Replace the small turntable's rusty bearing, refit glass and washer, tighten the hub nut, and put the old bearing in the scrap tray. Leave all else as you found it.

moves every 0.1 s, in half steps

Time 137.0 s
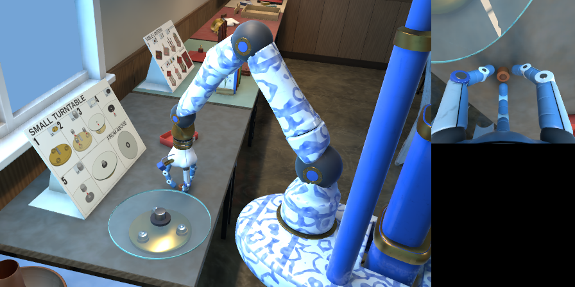C530 R482684502500600500466500594037t500474647i523513647m477513647e522557472

Rt500506500i495497500m504497500
Rt500506500m504497500
Rt500506500i495497500m505498500
Rt500506500i495497500m505498500
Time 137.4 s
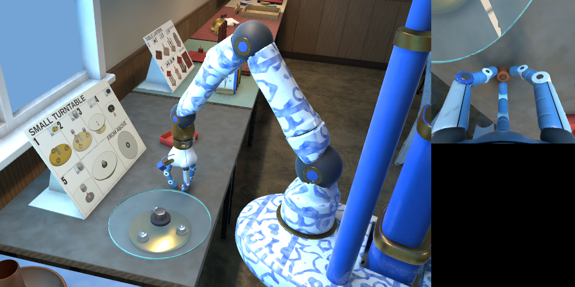C530 R482684502500600500466500594025t500480647i518510647m481511647e522557472

Rt500506500i495497500m505498500
Rt500502500i499499500m505497500
Rt500504498i495497498m504497498
Rt500507496i491495495m508495495
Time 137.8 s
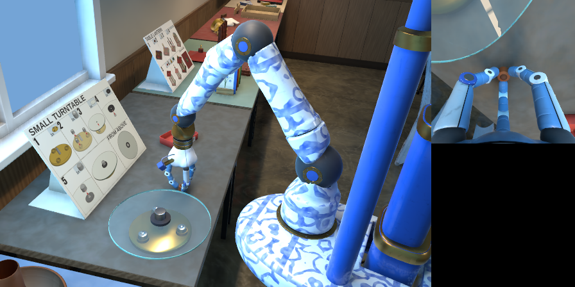C530 R482684502500600500466500594020t500483647i516509647m484510647e522557472

Rt500508496
hold
hold
R500472500t500506497
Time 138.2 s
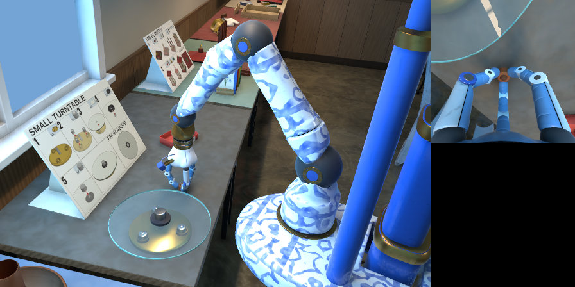C530 R482683502500600500466500594019t500484647i515509647m484510646e522557472

R499442503
R498428520
R494434541500498500500t500507497i491494496m509495496
R492458572502498499500t500508496i490494495m510494495
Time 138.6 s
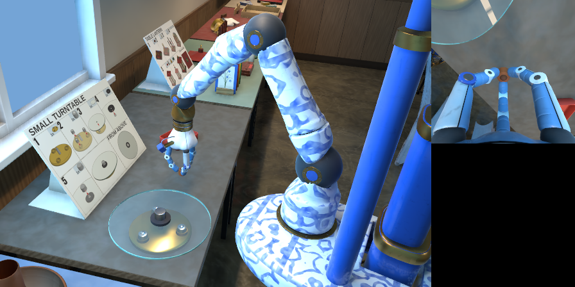C530 R481669508499600500465500594019t500484647i515509647m484509646e529553470

R490484600503498501500t500509496i489493494m511494494
R488500612504496502500
R487502613
R488500612504496502500m511494495
